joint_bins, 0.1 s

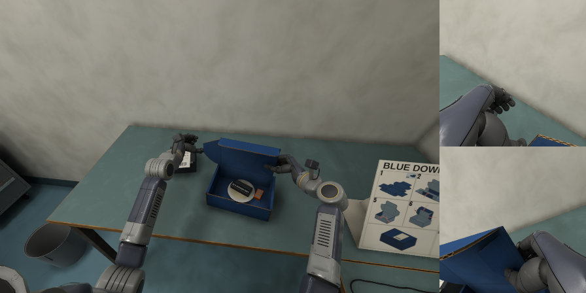R joints -16 21 33 89 46 -61 13, 601 -118 143, 29 85 -43, 95 -29 6, 2, tips 16 40 122, 21 57 125, 3 58 124, -13 59 121, -27 61 109. L joints 18 25 -20 84 19 -37 59, 677 158 155, 58 -67 -46, -78 -62 -8, 59, tips 14 -13 124, 21 -87 125, 4 -86 125, -13 -88 122, -27 -88 109. Torso joints 577. Base. Camera 117 10 646, 75 8 -66, 11 -99 0

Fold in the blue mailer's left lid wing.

128 128 128 128 128 128 128 0 128 128 128 128 128 128 128 128 128 128 129 129 128 128 128 128 121 128 137 124 125 129 177 128 128 128 128 128 128 128 128 128 128 128 128 128 128 128 128 128 128 128
